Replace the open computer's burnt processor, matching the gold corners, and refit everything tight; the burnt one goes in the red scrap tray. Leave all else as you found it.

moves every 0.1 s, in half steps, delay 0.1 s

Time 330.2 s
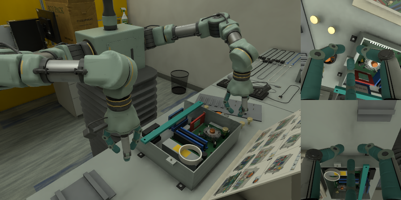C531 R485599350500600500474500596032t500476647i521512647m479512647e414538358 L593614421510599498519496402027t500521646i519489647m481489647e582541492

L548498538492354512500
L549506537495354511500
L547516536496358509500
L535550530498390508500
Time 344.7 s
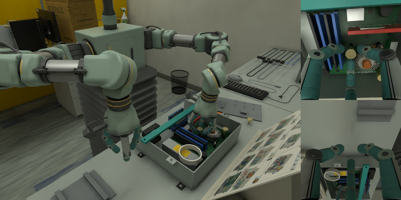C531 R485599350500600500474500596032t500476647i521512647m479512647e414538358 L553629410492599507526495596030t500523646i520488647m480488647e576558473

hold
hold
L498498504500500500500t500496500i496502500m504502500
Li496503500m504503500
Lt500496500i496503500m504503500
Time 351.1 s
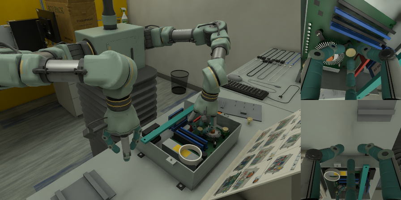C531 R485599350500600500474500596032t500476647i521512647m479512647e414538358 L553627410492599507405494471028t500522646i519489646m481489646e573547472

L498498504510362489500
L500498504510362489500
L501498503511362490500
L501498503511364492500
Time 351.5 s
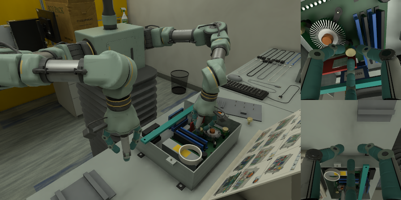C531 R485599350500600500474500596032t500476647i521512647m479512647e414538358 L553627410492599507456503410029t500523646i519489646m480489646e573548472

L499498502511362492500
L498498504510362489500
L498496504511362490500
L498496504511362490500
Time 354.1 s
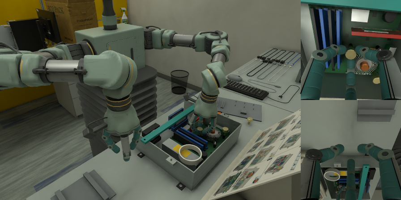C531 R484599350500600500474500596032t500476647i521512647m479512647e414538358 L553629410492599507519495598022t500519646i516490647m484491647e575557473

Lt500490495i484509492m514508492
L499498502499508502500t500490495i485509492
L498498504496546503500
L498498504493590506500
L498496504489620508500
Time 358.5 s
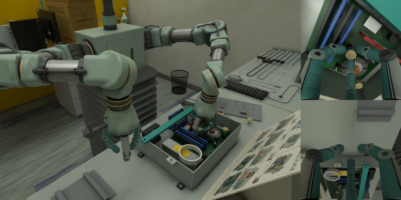C531 R484599350500600500474500596032t500476647i521512647m479512647e414538358 L553629410492599507469491595026t500522646i518490645m482490645e572546471

L501492503504454497500i501499501m499500501
L501488503507412494500t500501501i501499501m498499501
L500486504509380491500
L500488504510368489500t500501501
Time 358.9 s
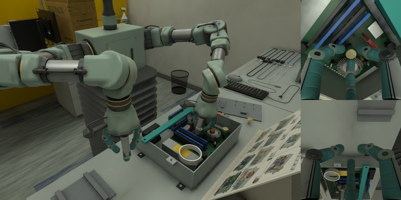C531 R485599350500600500474500596032t500476647i521512647m479512647e414538358 L553628410492599507441489580028t500522646i519489646m481489646e572546471

L500492504511364490500i501499500m499499501
L499494502511362490500
L499496502511362492500
L498498504510362489500
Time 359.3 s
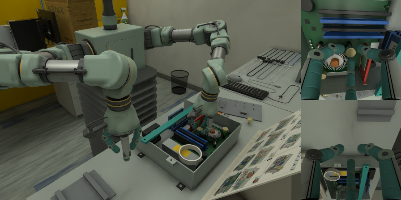C531 R485599350500600500474500596032t500476647i521512647m479512647e414538358 L553627410492599507401491512030t500523647i520489646m480488647e573546471

L500498504510362489500
L500498504510362489500
L501498503509362491500
L499498502511362492500
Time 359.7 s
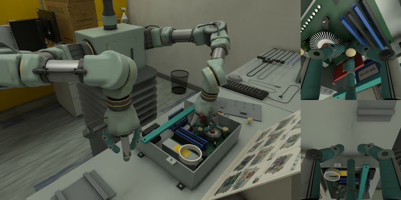C531 R485599350500600500474500596032t500476647i521512647m479512647e414538358 L553627410493599507424499435030t500523647i520488646m480488647e573547472

L499498502511362492500
L498498504511362490500
L498498504511364490500
L498498504511364490500
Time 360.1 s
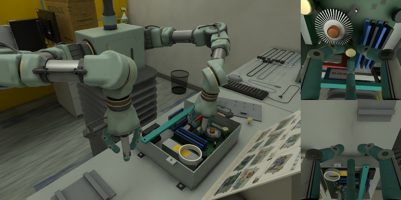C531 R485599350500600500474500596032t500476647i521512647m479512647e414538358 L553627410492599507496507400030t500523647i520488646m480488647e574548472

L501496503510362489500
L501496503510362489500
L500496504510362489500
L498498504511362492500e499508497
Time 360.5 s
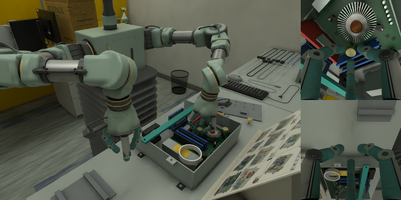C531 R485599350500600500474500596032t500476647i521512647m479512647e414538358 L553627410493599507570510430030t500523647i520488646m480488647e574550472

L498498504511362492500
L499498502511362492500
L499498502511362490500
L501498503511362490500
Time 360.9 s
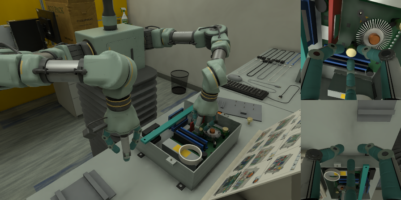C531 R484599350500600500474500596032t500476647i521512647m479512647e414538358 L553627410492599507600508504030t500523647i520488646m480488647e574551473

L501500503511364490500
L500504504510364489500
L498508504510362489500
L498510504509370491500
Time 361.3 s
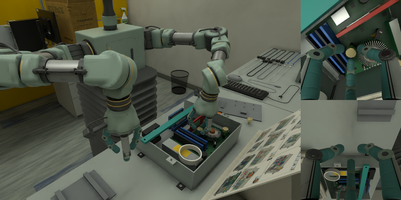C531 R485599350500600500474500596032t500476647i521512647m479512647e414538358 L553628410493599507565499576030t500523647i520488646m480488647e575553473

L501506503507408494500
L501502503504452497500
hold
hold
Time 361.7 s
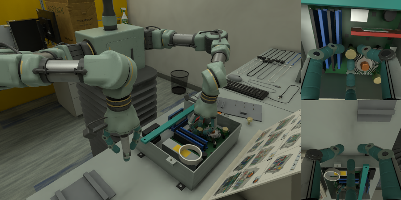C531 R485599350500600500474500596032t500476647i521512647m479512647e414538358 L553629410492599507520494598030t500523647i520488646m480488647e575556473

hold
Lt500496500i497502500m504503500
Lt500495500i496502500
Lt500495500m505503500
Lt500495500i496502500m505503500
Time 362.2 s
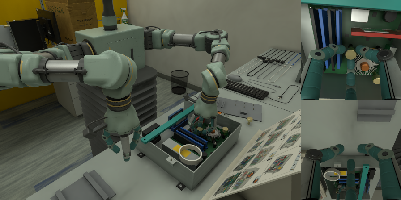C531 R485599350500600500474500596032t500476647i521512647m479512647e414538358 L553629410492599507519494598024t500519647i518490646m483490647e575556473

Lt500500499i496502500m501500500
Lt500498499i499500500m502501499
Lt500492497i493504496m509506495
Lt500486494i486508492m517510491
L499498502499506502500
L499496502496544503500m515509492
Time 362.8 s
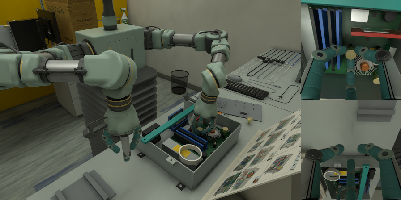C531 R485599350500600500474500596032t500476647i521512647m479512647e414538358 L553630410492599507520494598019t500517647i515491646m485491647e575556473

L499496502493588506500i487508493
L499496502489622508500
L499496502489634510500
L498496504489638510500
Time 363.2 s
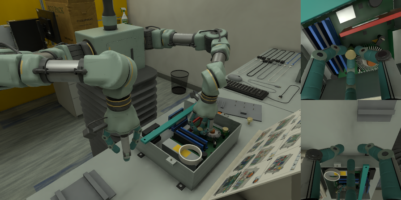C531 R485599350500600500473500596032t500476647i521512647m479512647e414538358 L553630410492599507565499576019t500517646i515491646m485492647e575555473

L498496504489638510500t500487494i485509491m517510490
L499496502489638510500t500489495i487509492m515509491
L499496502489638510500
L498496504489638510500
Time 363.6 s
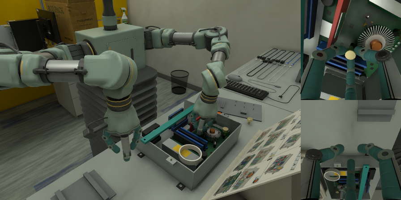C531 R485599350500600500474500596032t500476647i521512647m479512647e414538358 L553630410493599507600507504019t500516646i515490646m485491647e574553472

L498496504489638510500
L498496504490638511500
L498496504490638511500
L498496504490638511500
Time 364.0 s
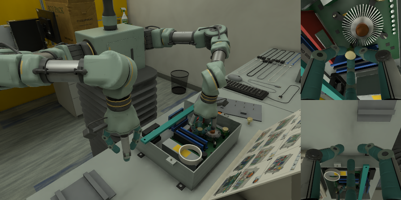C531 R485599350500600500474500596032t500476647i521512647m479512647e414538358 L553630410493599507570510429018t500516646i515490646m485491647e574551472

L498496504489638510500m516509491
L498496504489638510500t500488494i486510491m518510489
L498496504489638510500t500489495i487510492m517510490
L498496504490638511500t500487494i485511491m519511488
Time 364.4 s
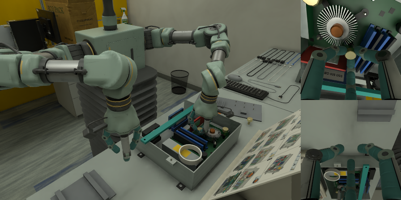C531 R485599350500600500474500596032t500476647i521512647m479512647e414538358 L553630410493599507495507400018t500516646i515491646m485491647e573549472

L500496504490638511500t500486493i483512490m521512487
L500496504490636511500t500485493i483512489m522512486
L500496504489636510500
L500496504489638510500i483512490
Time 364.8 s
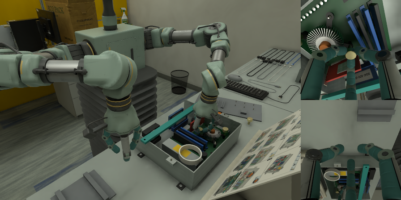C531 R485599350500600500474500596032t500476647i521512647m479512647e414538358 L553630410492599507424499435018t500517646i514491645m485492647e573548471

L500496504489638510500
L499496502490638511500
L499496502491638509500
L499496502489638508500
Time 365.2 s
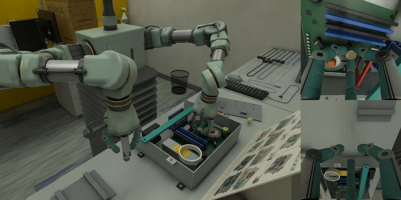C531 R485599350500600500474500596032t500476647i521512647m479512647e414538358 L553630410492599507401491512018t500517647i514491645m485492647e573548472

L498496504489638510500
L498496504489638510500
L498496504490630511500
L499496502494592508500
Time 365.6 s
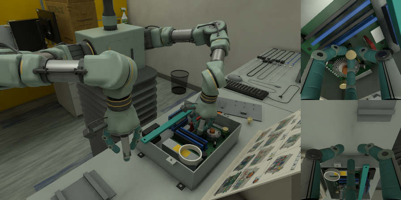C531 R485599350500600500473500596032t500476647i521512647m479512647e414538358 L553630410493600507442490581018t500517647i515491645m485492646e573547471

L499496502496548503500
hold
L498496504500504500500
hold
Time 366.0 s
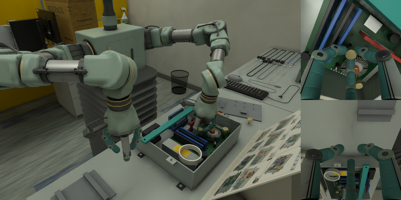C531 R485599350500600500473500596032t500476647i521512647m479512647e414538358 L553630410493600507469491595018t500517647i515492646m486492646e572546471

hold
Lt500487494i487509493m516509491
Lt500496498i495503498m506503498
Lt500501500i501500500m499500500
Lt500502500i502499500m498499500
Lt500503500i502499500m498499500
hold
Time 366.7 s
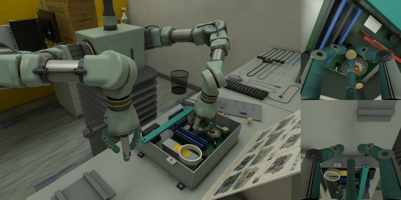C531 R485599350500600500474500596032t500476647i521512647m479512647e414538358 L553629410493599507470491595021t500519647i516491646m484491647e572546471

hold
Li499500500
L501498503500492500500i499500500
L501494503504454497500
L501488503505410494500
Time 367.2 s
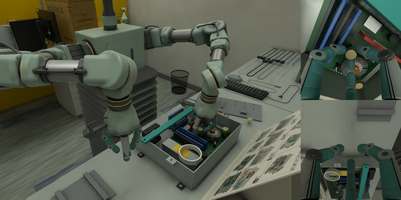C531 R484599350500600500474500596032t500476647i521512647m479512647e414538358 L553629410492599507469491595025t500522647i517490646m483490647e572546471

L500486504509378491500i501500500m499499500
L500486504510366489500
L500492504511362490500
L499496502511360490500i501499501
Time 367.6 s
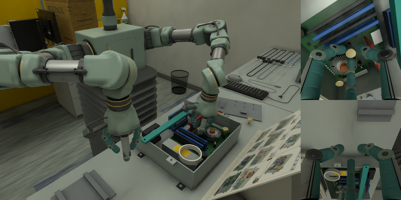C531 R485599350500600500474500596032t500476647i521512647m479512647e414538358 L553628410492599507420490559025t500521647i517490646m482490647e572546471

L499498502511360492500
L499498502509360491500
L500496504510360489500
L500496504511362490500
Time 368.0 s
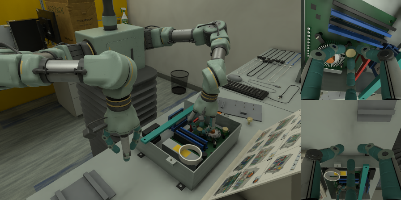C531 R485599350500600500474500596032t500476647i521512647m479512647e414538358 L553628410492599507402494479027t500521647i518489647m482490647e573547472

L498498504511362490500
L499498502510362489500
L499498502510360489500e499506497
L500498504510360489500
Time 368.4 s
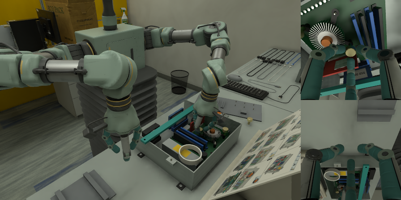C531 R485599350500600500473500596032t500476647i521512647m479512647e414538358 L553628410492599507449502414027t500521647i518489647m482490647e573548472

L500498504511360492500
L500498504511360492500
L499498502511360492500
L499498502511360490500
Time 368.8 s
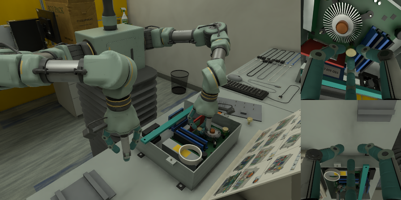C531 R484599350500600500474500596032t500476647i521512647m479512647e414538358 L553628410492599507530509405027t500521647i518489647m482490647e574548472

L499496502511362490500
L498496504511362490500
L498496504511360490500
L500498504511360490500
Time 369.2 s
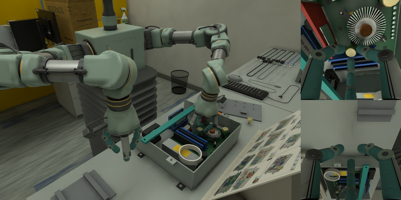C531 R485599350500600500474500596032t500476647i521512647m479512647e414538358 L553627410492599507590510459027t500521647i518489647m482490647e574550472

L501502503510360489500
L501504503510362489500e500514496
L499508502511362490500
L498508504511368492500
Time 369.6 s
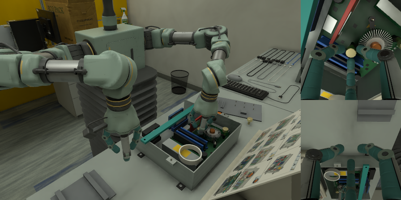C531 R485599350500600500474500596032t500476647i521512647m479512647e414538358 L553628410492599507592504540027t500521647i518489647m482490647e574552473

L498508504507406494500
hold
L501498503501484498500
hold
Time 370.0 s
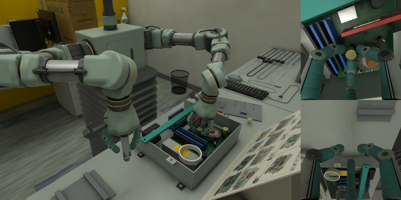C531 R485599350500600500474500596032t500476647i521512647m479512647e414538358 L553630410492599507553498585027t500521647i518489647m482490647e575554473

hold
Lt500495500i495503500m504502500
Lt500494500m505503500
Lt500494500i494503500m505503500
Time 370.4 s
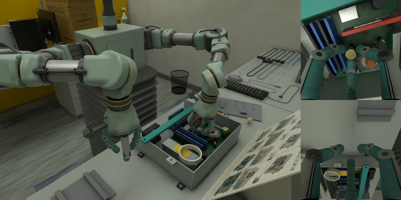C531 R484599350500600500474500596032t500476647i521512647m479512647e414538358 L553629410492599507552498586023t500519647i517490647m483490647e575554473

Lt500498499i497502499m502501499
Lt500492496i490506494m509505495
Lt500486493i483510489m517510490
L498498504499506502500t500482491i478513486m521512487
L498498504496542503500
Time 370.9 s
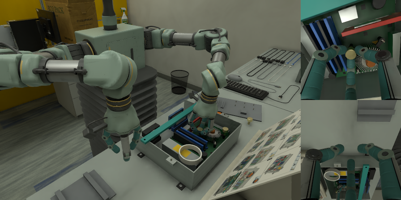C531 R485599350500600500474500596032t500476647i521512647m479512647e414538358 L553630410492599507552498586019t500517647i515491647m485491647e575554473

L498496504493586506500
L499496502489616508500i480513487
L499496502489628510500
L501496503489630510500
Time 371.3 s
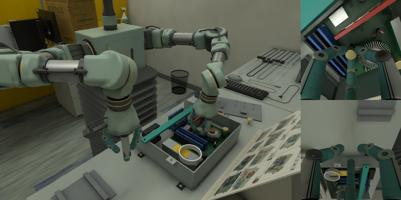C531 R485599350500600500474500596032t500476647i521512647m479512647e414538358 L553630410493599507581502559018t500517647i514491647m485492647e574553472

L499496502489632508500
L499496502489632508500
L499496502489632508500
L499496502490632511500
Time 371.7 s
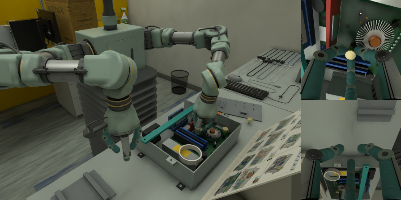C531 R485599350500600500473500596032t500476647i521512647m479512647e414538358 L553630410493599507599508485018t500516646i514490647m485492647e574551472

L498496504490632511500
L498496504490632511500t500485492i481515487m522511486
L498496504489632510500
L498496504490632511500
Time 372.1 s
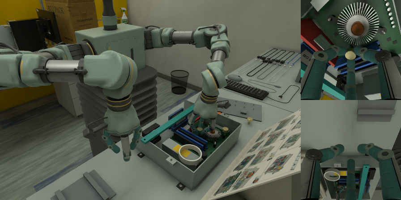C531 R485599350500600500474500596032t500476647i521512647m479512647e414538358 L553630410493599507558510419018t500516646i514490647m484491647e573550472

L498496504490632511500
L498496504490632511500
L498496504489630510500
L498496504491612509500
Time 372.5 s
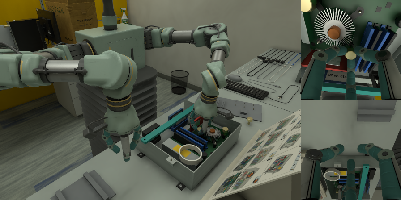C531 R485599350500600500474500596032t500476647i521512647m479512647e414538358 L553630410493599507483506402018t500516646i514490646m484491647e573549471

L498496504492592507500
L498496504495576506500i483515489m523510486
L498496504495570506500
L498496504495568506500
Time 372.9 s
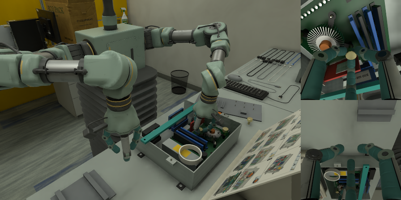C531 R485599350500600500474500596032t500476647i521512647m479512647e414538358 L553630410493600507430500428018t500517646i513490646m484492647e573548471

L498496504495568506500
L498496504495568506500
L498496504496566505500i484516489m524510485
L498496504498554504500
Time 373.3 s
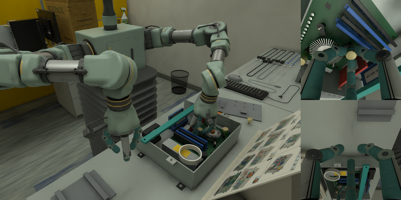C531 R485599350500600500474500596032t500476647i521512647m479512647e414538358 L553630410493600506410496457018t500517646i513490646m484492647e573548472

L498496504498540504500
L500496504498528504500i485517489m525509485
L500496504498524504500
L500496504499524502500
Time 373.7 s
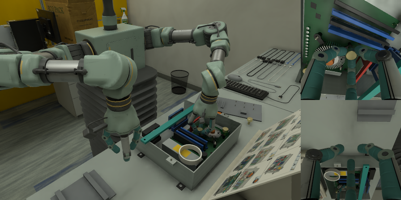C531 R485599350500600500474500596032t500476647i521512647m479512647e414538358 L553630410493600507401493488018t500517646i512490646m484493647e573547471

L498496504499524502500t499484492i486518490m525508485
L498496504499524502500
L500496504499522502500
L500496504499524502500
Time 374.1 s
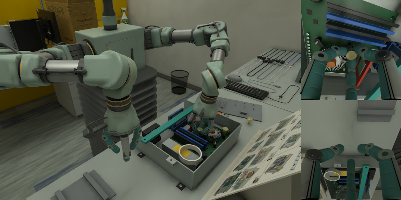C531 R484599350500600500474500596032t500476647i521512647m479512647e414538358 L553630410493600507400493502018t500517646i512490646m484493647e573547471

L498498504500494500500t499484492i487518490m526507485
hold
hold
hold
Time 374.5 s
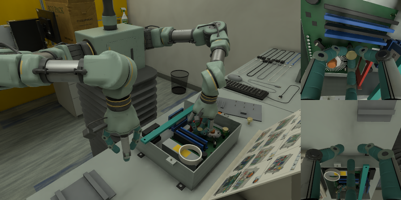C531 R484599350500600500474500596032t500476647i521512647m479512647e414538358 L553630410493600506400493504018t500517647i513491646m484492647e573547471

hold
Lt499491496i491509495m514505493
Lt500499500i499501500m501500500
Lt500501500i501500500m499499500
